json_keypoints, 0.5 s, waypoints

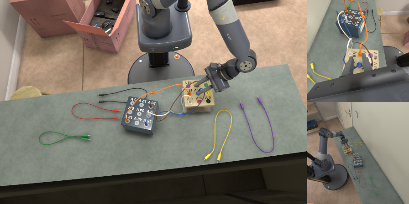R 455 150 157, 9 -69 -72, -96 -26 13, 26. Base. Camera 811 -22 968, -36 -4 -93, 9 99 -8
{"arm": {"points": [444.6, 232.5, 243.9, 477.0, 155.9, 154.4, 432.9, 143.9, 160.6]}, "base": [0.0, 0.0, 0.000]}

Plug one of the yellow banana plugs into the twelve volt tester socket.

{"arm": {"points": [470.8, 244.3, 237.9, 505.1, 175.9, 142.7, 473.8, 148.3, 162.3]}, "base": [0.1, 0.0, 0.000]}
